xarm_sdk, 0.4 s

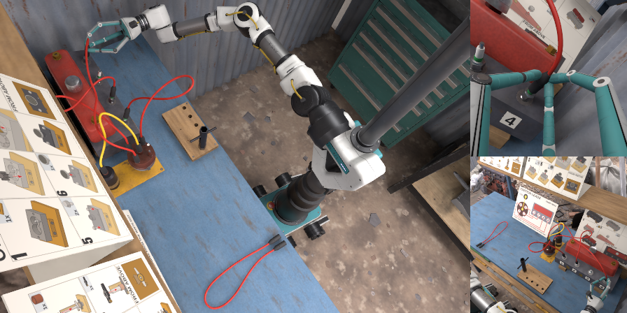R 618 -796 179, 99 11 -3, 12 -99 12, 9, tips 0 -19 198, 5 4 196, -6 4 197. Camera 664 140 1218, -29 -28 -91, -87 47 13
arm.set_servo_cartesian([617.9, -795.7, 178.6, 105.9, -82.7, 80.7])
arm.set_gripper_position(42)
arm.move_thumb(0.0, -18.8, 197.9)
arm.move_index(5.2, 3.5, 196.3)
arm.move_middle(-5.7, 3.9, 196.7)

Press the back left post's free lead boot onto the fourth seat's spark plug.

arm.set_servo_cartesian([623.0, -795.8, 162.8, 109.2, -82.7, 77.4])
arm.set_gripper_position(149)
arm.move_thumb(1.0, 18.3, 182.0)
arm.move_index(-13.5, -23.5, 181.3)
arm.move_middle(3.7, -20.1, 188.6)
